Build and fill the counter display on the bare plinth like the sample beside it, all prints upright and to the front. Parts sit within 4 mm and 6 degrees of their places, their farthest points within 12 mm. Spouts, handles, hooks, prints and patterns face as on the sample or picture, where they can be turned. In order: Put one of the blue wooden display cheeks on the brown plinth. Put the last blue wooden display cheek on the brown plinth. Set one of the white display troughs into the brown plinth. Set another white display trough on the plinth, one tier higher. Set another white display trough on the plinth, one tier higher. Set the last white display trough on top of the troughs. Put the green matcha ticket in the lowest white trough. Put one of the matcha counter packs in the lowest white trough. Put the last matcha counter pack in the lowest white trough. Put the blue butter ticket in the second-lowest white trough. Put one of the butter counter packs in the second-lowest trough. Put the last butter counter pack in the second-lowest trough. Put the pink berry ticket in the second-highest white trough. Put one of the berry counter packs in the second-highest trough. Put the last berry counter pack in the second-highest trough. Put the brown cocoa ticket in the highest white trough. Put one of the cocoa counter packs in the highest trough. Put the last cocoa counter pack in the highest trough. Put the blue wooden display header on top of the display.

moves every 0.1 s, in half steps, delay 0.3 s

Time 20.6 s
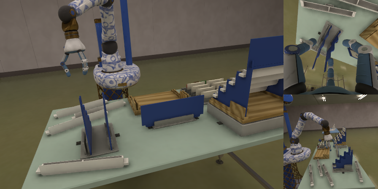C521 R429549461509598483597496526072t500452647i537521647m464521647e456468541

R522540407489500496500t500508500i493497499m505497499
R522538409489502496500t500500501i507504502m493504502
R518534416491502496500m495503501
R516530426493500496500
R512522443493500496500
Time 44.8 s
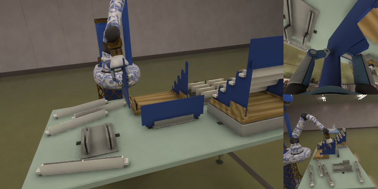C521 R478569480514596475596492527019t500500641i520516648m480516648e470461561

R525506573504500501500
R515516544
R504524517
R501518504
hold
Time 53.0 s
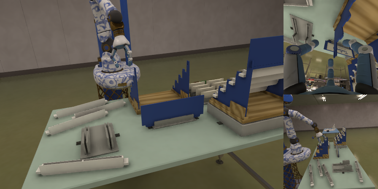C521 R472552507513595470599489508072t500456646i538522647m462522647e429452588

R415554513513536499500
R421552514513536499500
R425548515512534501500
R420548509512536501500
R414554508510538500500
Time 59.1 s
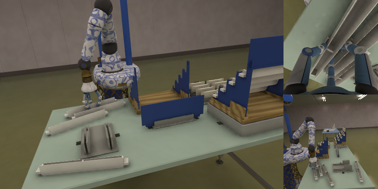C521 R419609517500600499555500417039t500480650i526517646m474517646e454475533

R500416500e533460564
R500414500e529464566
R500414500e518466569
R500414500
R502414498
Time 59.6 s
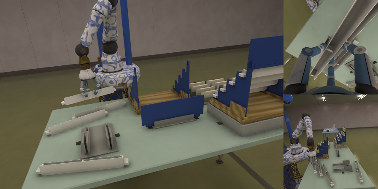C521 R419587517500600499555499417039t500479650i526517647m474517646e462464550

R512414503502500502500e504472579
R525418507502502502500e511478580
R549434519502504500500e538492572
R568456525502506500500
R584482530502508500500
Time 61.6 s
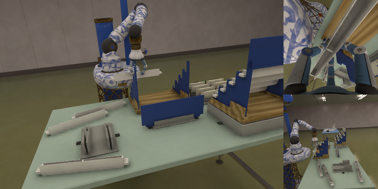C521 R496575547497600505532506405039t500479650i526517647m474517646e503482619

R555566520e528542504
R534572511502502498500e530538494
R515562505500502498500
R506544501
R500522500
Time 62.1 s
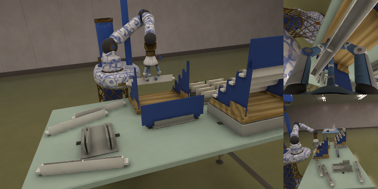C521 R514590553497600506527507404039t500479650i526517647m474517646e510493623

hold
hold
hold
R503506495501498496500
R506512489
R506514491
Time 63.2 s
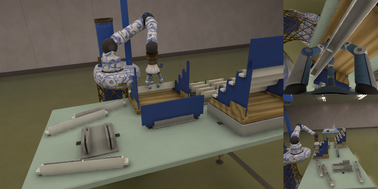C521 R516600552500600507527506404039t500479650i526517647m474517646e514497619

R500506500
hold
hold
Rt500492498i509505500m491505500
Rt500493498
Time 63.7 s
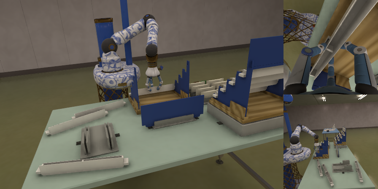C521 R516603552500600507527506404039t500479650i526516647m474516646e515500618

Rt500493498i510506501m490506501
Rt500490499i510506500m490506500
R500500500t500497500i507503500m493503500
Rt500501500i503501500m497501500
Rt500505500
Rt500504499
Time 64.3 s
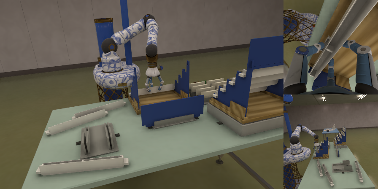C521 R516603552500600507527506404063t500469647i537523647m463523646e516500618

Ri500499500m500499500
hold
hold
R500484500t500485500i497498500m503498500
R500466500t500483500i499499500m501499500
R498448500
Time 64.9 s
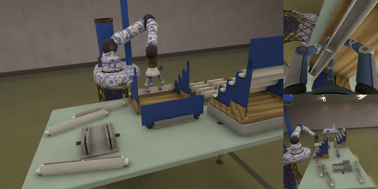C521 R516603552500600507527506404062t500473647i539523647m461523646e516500618

R498430500e472466516
R493420496e470464518
R485418493500498502500e469462512
R469422483500496502500e471460500
R453430473500494500500e475462491
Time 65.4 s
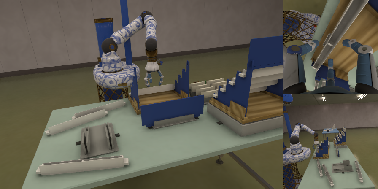C521 R515590552501600506527506404071t500456647i538522647m462522647e509491622

R436446464500494500500
R421464458498492502500
R412480454498492502500
R408492452498492502500e497474440
R409496450498492502500e498476432
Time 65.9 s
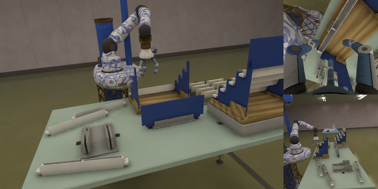C521 R503572545501600506531505405072t500456647i538522647m462522647e502480617

R409498450498490502500e491474427
R407498449498490502500e484474423
R407498449498490502500e478474422
R407496449498490502500e472474420
R409496450496492501500e466476421
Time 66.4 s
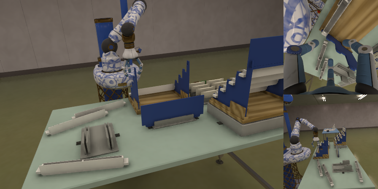C521 R478570532501600504539503408072t500456647i538522647m462522647e499472597

R407498449495492503500e462480420
R406500451497490503500e458486419
R409508450498490502500e456492417
R414520453496492501500e456500417
R429542460496494501500e465512417
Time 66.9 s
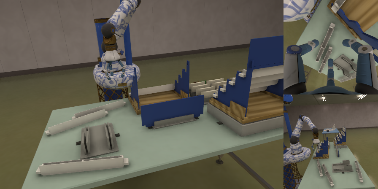C521 R453569518500600502547501412072t500456647i538522647m462522647e489465575

R447562470498496502500e474524419
R467576483e483530425
R485582493498498500500e490532434
R496582499
R498578500
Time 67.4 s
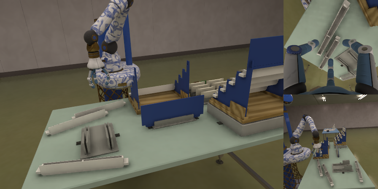C521 R434580507500600500552500415072t500456647i538522647m462522647e480470552

R500558502
R500538502
R500518502
R500506500
hold
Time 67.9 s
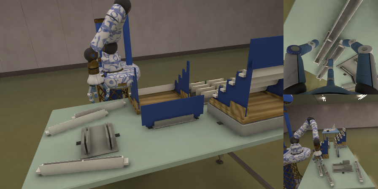C521 R433599507500600500553500415072t500456647i538522647m462522647e477477539

hold
R500512500
R502528500500500502500
R502538498e503526476
R500544500e498530471
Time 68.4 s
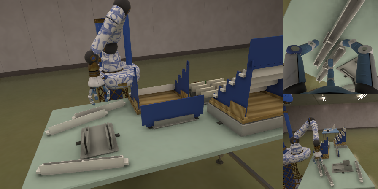C521 R433602507500600500553499415072t500456647i538522647m462522647e477478538

R497538503e491522474
R497526505e492514482
R499514506
R500504502
hold
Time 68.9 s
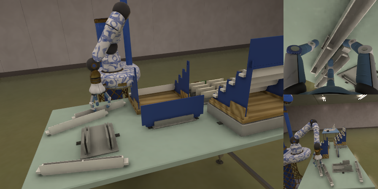C521 R433612507499600500553500415072t500456647i538522647m462522647e476484532

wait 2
Rt500511500i491495500m509495500
Rt500507504i490495500
Rt500509502i490495499m509495500
Rt500511501i493496499m507496500
Rt500515499
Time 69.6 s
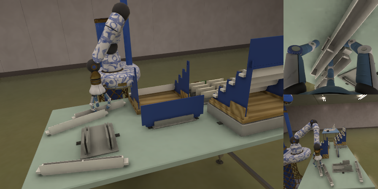C521 R433613507499600499553500415059t500463648i533519647m467519647e476485531

Rt500514498
Rt500515497
Rt500515496i499499500
Rt500514496i499497500m502497499
Rt500514496i499494500m503494498
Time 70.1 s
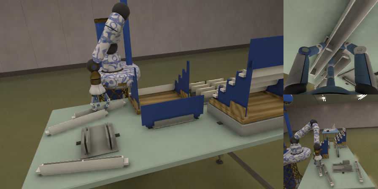C521 R433613508499600499553500415042t500476649i527516646m473516647e476485531

Rt500515496i498490500m503490498
Ri498486499m503487497
R500498500i496486498m505485497
R500486500
R500468500
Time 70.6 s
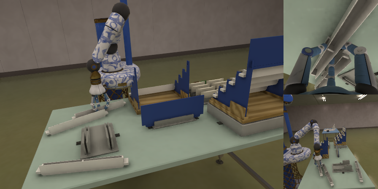C521 R433612508499600499553500415040t500481650i527518648m473519647e476484531

R498442500
R500424500e511458552
R500416500e514458558
R500412500e511458562
R504410501e510460566
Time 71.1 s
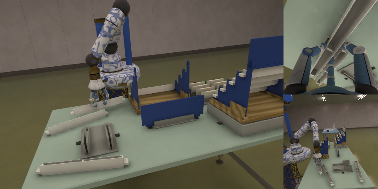C521 R433601507499600499553500415040t500478651i526516648m474516647e477477539

R510410502500502500500e512464568
R525414507e517468575
R544420516502504500500
R566436524504506501500
R583456532504508501500e544498583
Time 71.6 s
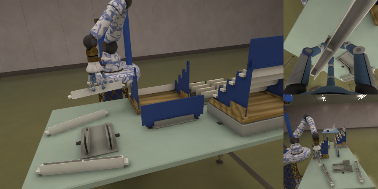C521 R436576508500600499552499415040t500478651i526516648m474516647e480466559

R594478537504510501500e553512579
R600492538502510500500e551520576
R602500538502510500500e548524574
R602502538504510501500e542526570
R604502539504510499500e538528570
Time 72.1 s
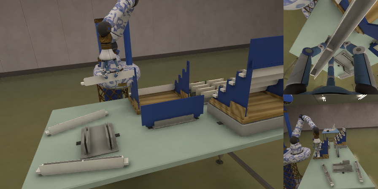C521 R458566517499600501545501411040t500478651i526516648m474516647e491466582

R604502539502510498500
R604502539502510498500
R604502539502510498500
R604502539502510498500e521532554
R604504539504510499500e522534548
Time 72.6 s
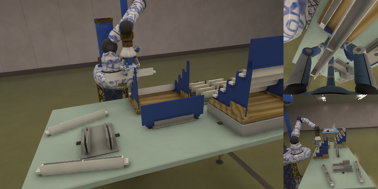C521 R486567528498600503537504407040t500478651i526516648m474516647e501474601

R601514536504508499500e521534535
R591530534502508498500
R566552524500506498500
R540568515500504498500
R519562506e524530493
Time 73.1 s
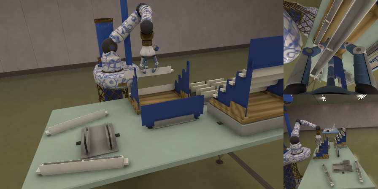C521 R513570539498600506528506404040t500478651i526516648m474516647e507483613

R506544501
R500522500
R500506500
hold
hold
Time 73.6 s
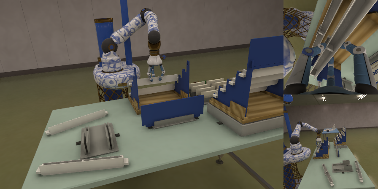C521 R519583541499600506527506404040t500478651i526516648m474516647e512490612

R500500492502500498500
R501504484
R503510486502500498500
R501516494
R500518500
R500520500
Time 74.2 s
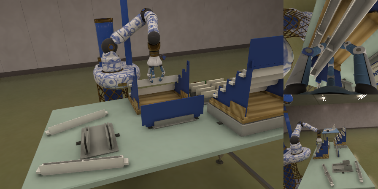C521 R519584539500600507527507404040t500478651i526516648m474516647e513490608

R498518500
R498512500
R500506500
hold
hold
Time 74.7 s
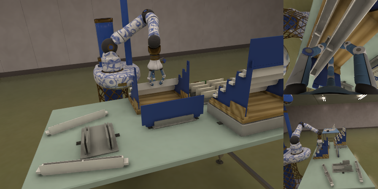C521 R519590539500600508527508404040t500478651i526516648m474516647e515492607

Rt500493498i509505500m491505500
hold
Rt500493498i510506501m490506501
Rt500491498i510506500m490506500
Rt500494499i506504499m493504500
Rt500499499i503501499m497501500
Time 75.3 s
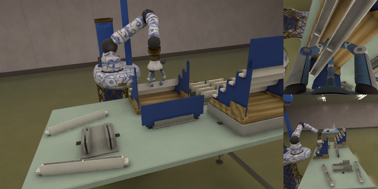C521 R519590539500600508527507404052t500473649i532519648m468519647e515492607

Rt500503499
Rt500504499
Rm500500499
Rt500502500
hold
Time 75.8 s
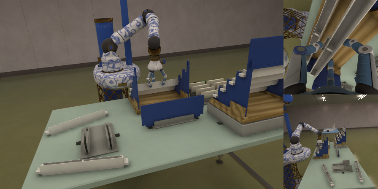C521 R519590539500600508527507404065t500469647i539523647m461523647e515492607

Rt500501500i500500499
R500498500t500489499i495497499m505497500
R500484500t500485500i499499500m501499501e498500508
R500466500t500486500m501500500
R500444500t500493500i501501500
R496424499
R491416494e473466513
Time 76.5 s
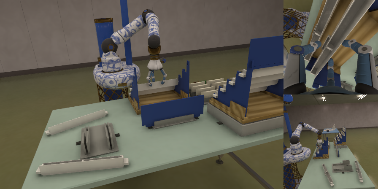C521 R519586539500600508527507404069t500459647i537521647m463522647e514491608

R482414488500498500500e474470507
R464420478500496502500
R442434467500494502500
R427454458500494500500
R414472451498492500500e485472456
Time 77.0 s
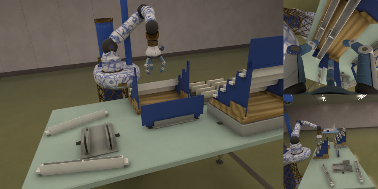C521 R515564536500600507528507404072t500456647i538522647m462522646e506481610

R409488448498492502500e489478446
R407498445498492502500e487478438
R406502443498490502500e484480433
R405502445498490502500e480482432
R405500445498492502500e474484429
